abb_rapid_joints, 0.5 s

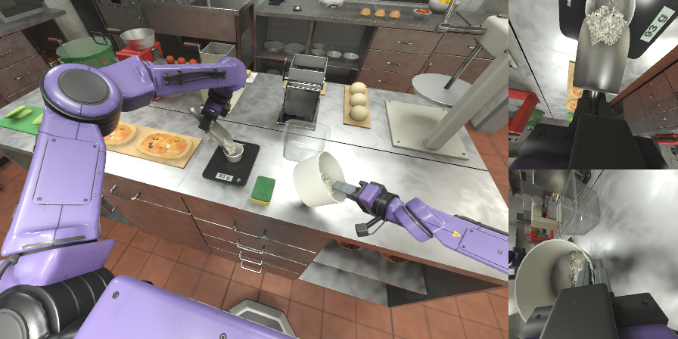R joints 108 65 50 122 39 10 -76, 523 -129 98, 56 65 -51, 6 -64 -77, 11. L joints 118 26 44 68 -42 -111 -17, 607 341 167, -7 50 -86, -99 -13 0, 17. Torso joints 803. Camera 124 21 613, 60 18 -78, 28 -96 0
T_ROB_R: MoveAbsJ [107.5,65.3,50.1,122.4,39.3,10.1,-75.6], vmax, fine, tool0;
T_ROB_R: g_MoveTo 11.1;
T_ROB_L: MoveAbsJ [118.2,26.3,44.3,67.9,-42.0,-111.0,-17.2], vmax, fine, tool0;
T_ROB_L: g_MoveTo 17.1;
Set_torso [803.4];

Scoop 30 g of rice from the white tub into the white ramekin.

T_ROB_R: MoveAbsJ [117.1,55.3,44.8,125.2,36.1,34.0,-86.7], vmax, fine, tool0;
T_ROB_R: g_MoveTo 0.0;
T_ROB_L: MoveAbsJ [118.0,19.0,41.7,65.4,-40.5,-116.6,-12.8], vmax, fine, tool0;
T_ROB_L: g_MoveTo 0.0;
Set_torso [804.6];
